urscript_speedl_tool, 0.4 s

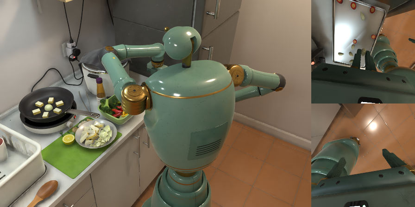R 391 1158 1252, 0 100 0, 91 0 41, 110. L 22 908 1360, 0 100 1, 85 1 -53, 13. Base. Camera 1869, 1 61 79, 100 -1 0

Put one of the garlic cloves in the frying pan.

speedl(in_tool([0.000, 0.000, 0.000, 0.00, 0.00, 0.00]), a=5) # right
rq_move(0) # right
speedl(in_tool([-0.214, -0.083, -0.070, -0.02, 0.00, -0.05]), a=5) # left
rq_move(231) # left
set_base([0.000, 0.000, 0.000])
